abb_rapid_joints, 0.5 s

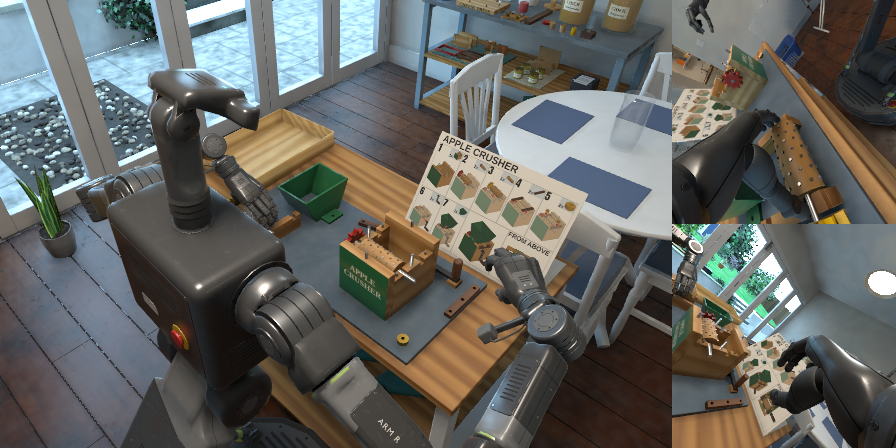R joints 3 62 13 106 121 -55 -60, 441 -323 268, 45 45 -77, 39 68 62, 35, tips 15 22 125, 24 72 125, 6 72 125, -10 40 67, -21 39 60. L joints -7 59 9 105 95 -79 -85, 345 377 72, 23 1 -97, -3 100 0, 96, tips 15 24 116, 21 -118 117, 5 -118 118, -13 -119 114, -28 -114 95. Torso joints 324. Base. Camera -295 -637 1035, 53 55 -65, 72 -69 0
T_ROB_R: MoveAbsJ [2.6,62.5,13.4,106.1,120.8,-54.7,-59.7], vmax, fine, tool0;
T_ROB_R: g_MoveTo 35.3;
T_ROB_R: Set_thumb [15.1,21.7,124.5];
T_ROB_R: Set_index [23.9,72.3,125.4];
T_ROB_R: Set_middle [6.0,71.8,125.3];
T_ROB_R: Set_ring [-10.0,40.0,66.6];
T_ROB_R: Set_little [-20.9,39.1,60.0];
T_ROB_L: MoveAbsJ [-6.9,59.4,8.7,104.8,95.2,-79.1,-85.4], vmax, fine, tool0;
T_ROB_L: g_MoveTo 96.0;
T_ROB_L: Set_thumb [15.1,24.3,115.7];
T_ROB_L: Set_index [21.3,-118.2,116.9];
T_ROB_L: Set_middle [4.5,-118.4,117.6];
T_ROB_L: Set_ring [-12.6,-118.7,114.1];
T_ROB_L: Set_little [-27.6,-113.7,95.3];
Set_torso [324.1];
Set_base [0.0,0.0,0.0];

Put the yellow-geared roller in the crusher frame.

T_ROB_R: g_MoveTo 35.5;
T_ROB_R: Set_thumb [15.2,21.5,124.6];
T_ROB_R: Set_index [23.8,72.6,125.4];
T_ROB_R: Set_middle [5.9,72.0,125.4];
T_ROB_R: Set_ring [-10.1,40.4,66.3];
T_ROB_R: Set_little [-20.6,39.1,60.1];
T_ROB_L: MoveAbsJ [-6.9,59.3,8.6,104.7,95.0,-78.9,-85.5], vmax, fine, tool0;
T_ROB_L: Set_thumb [15.1,20.3,118.7];
T_ROB_L: Set_index [21.3,-111.2,120.9];
T_ROB_L: Set_middle [3.5,-114.5,120.5];
T_ROB_L: Set_ring [-12.6,-114.7,117.1];
T_ROB_L: Set_little [-27.7,-108.8,99.2];
Set_base [-0.2,0.1,0.0];
